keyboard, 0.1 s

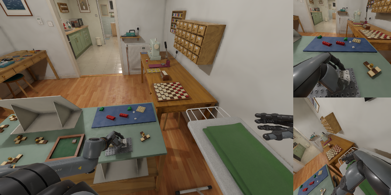R 366 287 230, -78 47 41, 57 25 78, 96, tips 17 -13 122, 29 106 124, 6 107 125, -18 107 121. L -149 638 395, 59 80 12, 37 -14 -92, 14, tips 17 -25 123, 25 -66 125, 6 -45 63, -14 -43 56. Camera 684, 0 60 80, 100 0 0

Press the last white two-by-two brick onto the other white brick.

L> w1 x14
